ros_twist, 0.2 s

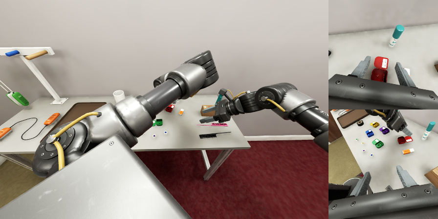R 546 186 167, -24 69 -68, 94 33 0, 69. L 613 476 75, 65 23 -73, 33 -94 0, 66. Camera 110 57 578, 54 51 -67, 69 -72 0

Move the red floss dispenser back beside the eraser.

right_twist: {linear: {x: 0.000, y: 0.000, z: 0.000}, angular: {x: 0.00, y: 0.00, z: 0.00}}
right_gripper: {position: 0.069}
left_twist: {linear: {x: -0.086, y: -0.028, z: 0.105}, angular: {x: 0.00, y: 0.00, z: 0.00}}
left_gripper: {position: 0.066}
